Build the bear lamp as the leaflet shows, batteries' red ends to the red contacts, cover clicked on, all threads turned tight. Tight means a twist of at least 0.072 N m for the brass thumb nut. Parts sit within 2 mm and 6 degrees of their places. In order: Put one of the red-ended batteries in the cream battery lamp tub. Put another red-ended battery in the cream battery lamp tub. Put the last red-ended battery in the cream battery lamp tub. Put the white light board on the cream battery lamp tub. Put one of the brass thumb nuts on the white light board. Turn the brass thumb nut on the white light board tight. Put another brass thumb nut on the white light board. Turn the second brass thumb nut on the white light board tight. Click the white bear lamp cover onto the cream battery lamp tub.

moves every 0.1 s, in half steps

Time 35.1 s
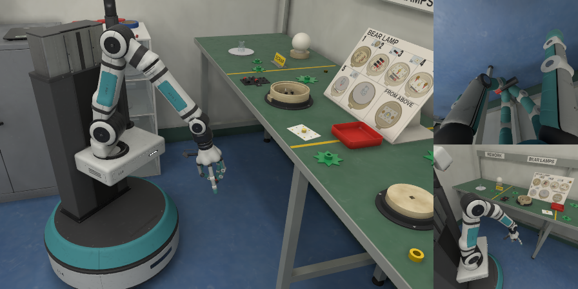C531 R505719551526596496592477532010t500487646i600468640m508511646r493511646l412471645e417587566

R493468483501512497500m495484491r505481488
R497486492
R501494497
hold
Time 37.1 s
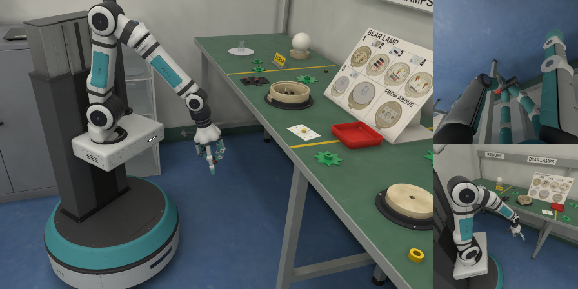C531 R504695549527596494593476527010t500487646i600468640m508511646r492510646l412471645e411569566

R497462499e500460500
R497462499e502460499
R500458500e500458500
R500454500501500497500e498458501
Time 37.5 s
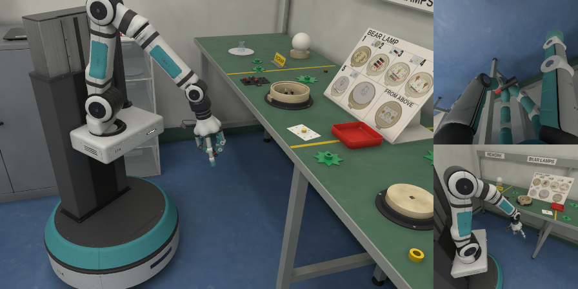C531 R504686549527596495593475527010t500487646i600468640m508511646r492510646l412471645e411560566

R499458498e500458500
R497458499500500500500t499520486m499485492r504482489e500458500
R497458499t499520486e502460499
R500458500t499520486e502458499
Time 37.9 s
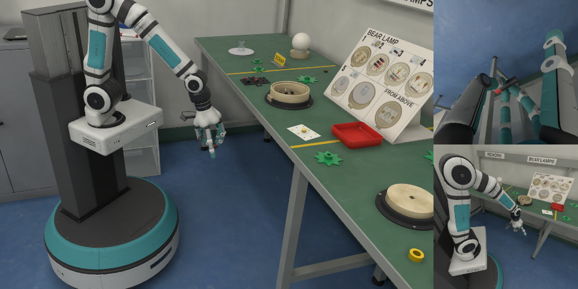C531 R504677549527596495593475527010t500487646i600468640m508510646r492510645l412471645e411551566

R499456498t499521487r504482490e500458500
R499456498t499521487e500458500
R497458499t499521487e500458500
R498460501t499522485m499486493e502458499
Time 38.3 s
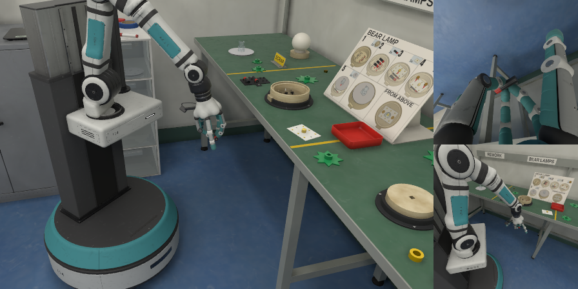C531 R504668549527596495593475527010t500486646i600468640m509510645r493509646l412471645e411542566

R498456501t499522485e500458500
R499454498t499522485r503483490e500458500
R499456498t499522485e500458500
R499458498t499522485e502458499
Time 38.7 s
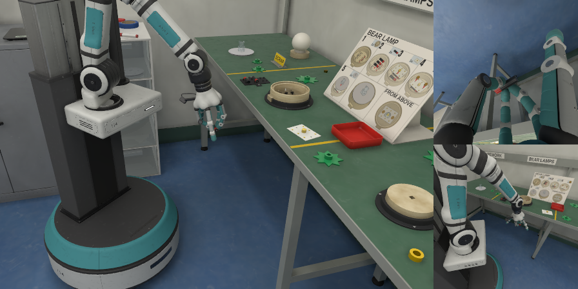C531 R504659549527596495593475527010t500486646i600468640m509510646r493509646l412471645e411533566

R497456499t499522485e500458500
R497456499t499522485e500458500
R497458499t499522485e502458499
R499458498t499522485m499487494e502458499
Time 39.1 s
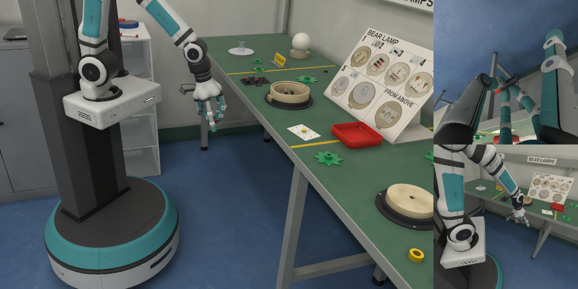C531 R504650549527596495593475527010t500486646i600468640m509510646r493509646l412471645e411524566

R499454498t499522485e500458500
R499456498t499522485e500458500
R498458501t499523484e500458500
R498458501t499523484r502482490e500458500
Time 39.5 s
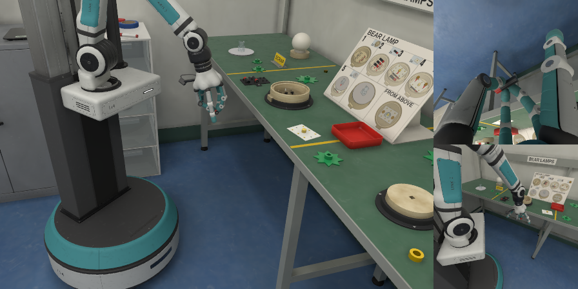C531 R504641549527596495593475527010t500486646i600468640m509510646r493510646l412471645e411515566

R497456499t499522484e500458500
R499454498t499522485e500458500
R499458498t499522485e502458499
R499458498t499522485e502458499
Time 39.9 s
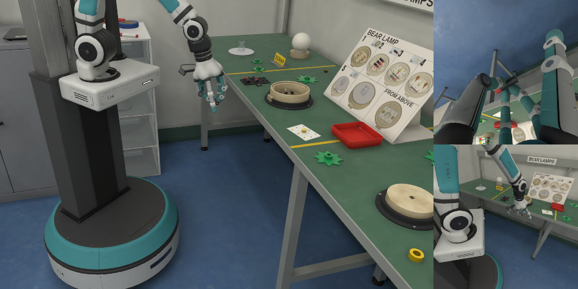C531 R504632549527596495593475527010t500486646i600468640m509510646r492510646l412471645e411506566

R497456499t499522485e500458500
R497456499t499522485m500487494e498458501
R497458499t499522485e500460500
R497458499t499522485e500460500
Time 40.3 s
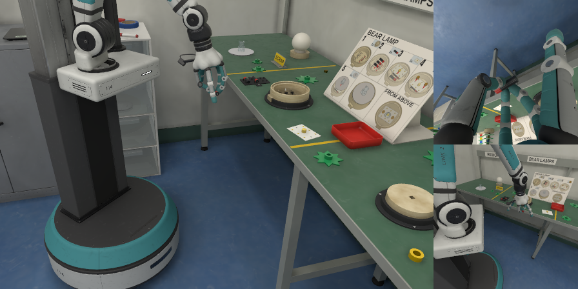C531 R504623549527596495593475527010t500486646i600468640m509510646r492510646l412471645e411497566

R499460498t499522485e502460499
R499464498t499522485e504460499
R499470498t499522485e511462498
R497478499t499522485e506470498
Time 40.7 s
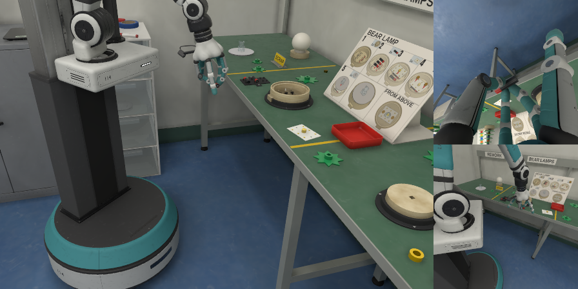C531 R504616548527596495593475527010t500486646i600468640m509510646r492510646l412471645e412489566

R497484499t499522485e502484499
Rt499522485e498494501
Rt499522485
Rt499522485
Rt499522485
Rt499522484r501482490
Rt499522484
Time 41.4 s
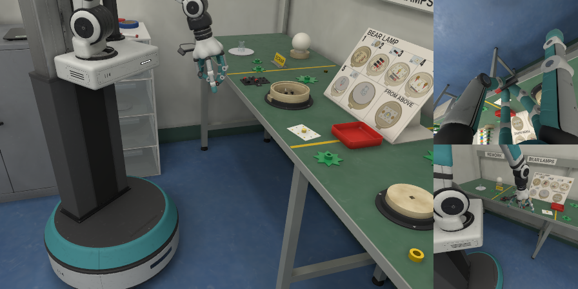C531 R504615549527596495593475527010t500486646i600468640m509510646r492509646l412471645e413487566

Rt499522484 B504503500
Rt499522484m500488494 B512509500
Rt499522485 B524517500
Rt499522485 B535525500
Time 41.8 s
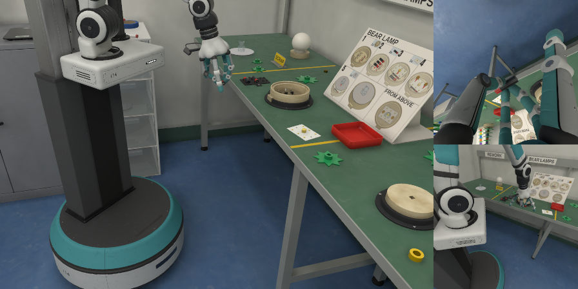C531 R511615549528596495593475527010t500486646i600468640m509510646r492509646l412471645e418487566

Rt499522485 B544531500
Rt499522485 B549534500
Rt499522485 B550535500
Rt499522485m501488495 B547533500
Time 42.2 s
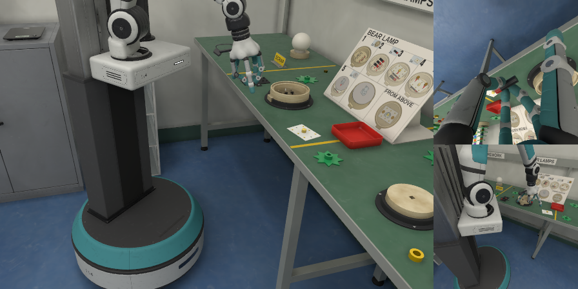C531 R538615549527596495593475527010t500486646i600468640m509510646r492509646l412471645e443487566

Rt499522485 B542529500
Rt499522485 B534524500
Rt499522484 B523517500
Rt499523484 B511508500
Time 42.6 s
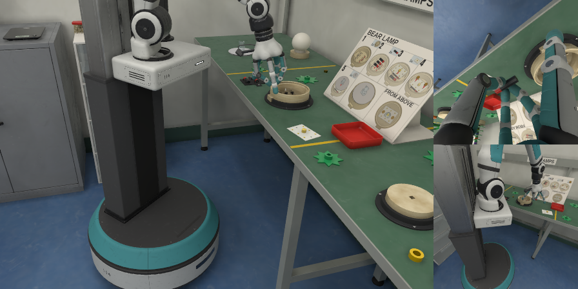C531 R554615549527596495593475527010t500486646i600468640m509510646r492510646l412471645e461487566

Rt499523484
Rt499522485
Rt499522485
Rt499522485
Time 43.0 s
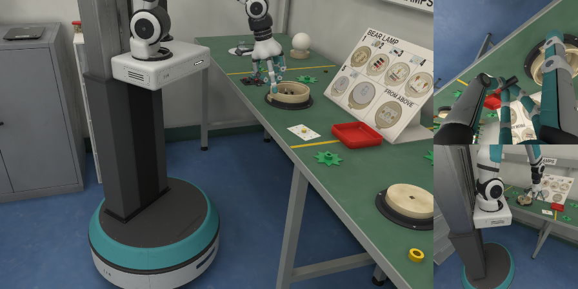C531 R553615549527596495593475527010t500486646i600468640m509510646r492510646l412471645e462487566

Rt499523484
Rt499523484
Rt499522485
Rt499522485
Rt499522485
Rt499523484
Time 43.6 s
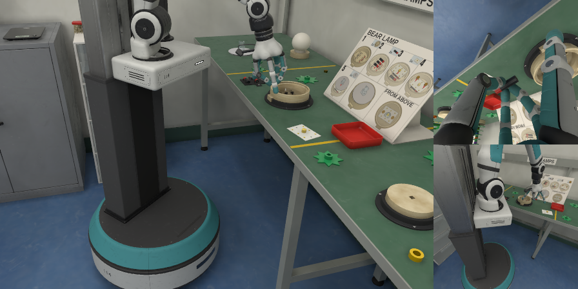C531 R554615549527596495593475527010t500486646i600468640m509510646r492510646l412471645e462487566

R505502511t499523484
R514506527499498503500t499523485
R529512553503496508500t499522485
R540516577507494514500t499522485
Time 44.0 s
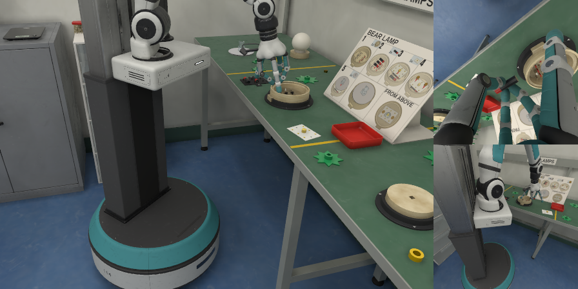C531 R558617557523597496593479529010t500486646i600468640m509510646r492510646l412471645e467488567

R550520592505494528500t499523484
R554522597500496543500t499523484
R552532590497498548500t499523484r501482491
R546546578495498547500t499523484
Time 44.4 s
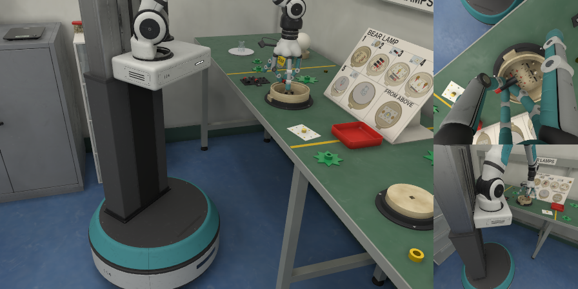C531 R569624577493600496595508531010t500486646i600468640m509510646r492510646l412471645e490496572

R528548551496500534500t499523484
R511542524500500514500t498524483r501482490
R499524506t498524483
R496510498t498523484
